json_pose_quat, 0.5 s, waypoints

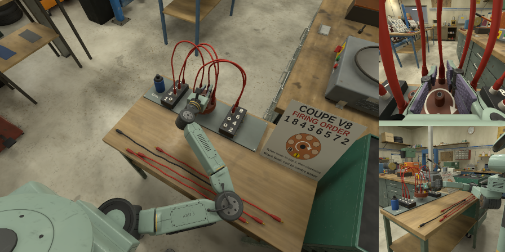R 895 48 149, 97 10 -21, 10 -100 0, 21. Base. Camera 320 -214 851, 42 27 -86, 53 -85 -1
{"arm": {"position": [0.895, 0.048, 0.149], "rotation": [0.032, -0.777, -0.038, -0.628], "gripper": 0.021}, "base": [0.000, 0.000, 0.000]}

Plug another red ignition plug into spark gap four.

{"arm": {"position": [0.757, 0.019, 0.167], "rotation": [0.026, -0.849, -0.051, -0.526], "gripper": 0.027}}
